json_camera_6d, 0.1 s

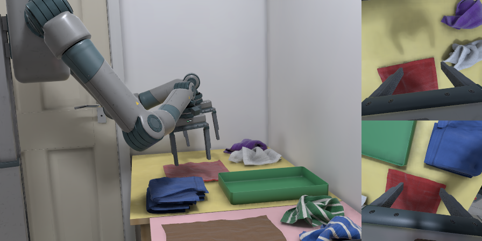R 45 146 1568, 12 98 18, -96 16 -22, 116. L 96 85 1802, 19 96 18, 98 -21 6, 120. Base. Camera 1267, -5 -98 -17
{"right": {"position": [0.045, 0.146, 1.568], "rotation": [0.243, 0.142, -0.960, -0.962, 0.161, -0.220], "gripper": 0.116}, "left": {"position": [0.096, 0.085, 1.802], "rotation": [-0.099, -0.165, 0.981, 0.976, -0.209, 0.063], "gripper": 0.120}, "base": [0.000, 0.000, 0.000]}

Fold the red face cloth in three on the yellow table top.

{"right": {"position": [0.088, 0.136, 1.572], "rotation": [0.133, 0.157, -0.979, -0.982, 0.157, -0.108], "gripper": 0.120}, "left": {"position": [0.096, 0.085, 1.802], "rotation": [-0.099, -0.164, 0.981, 0.976, -0.207, 0.064], "gripper": 0.120}, "base": [0.000, 0.000, 0.000]}
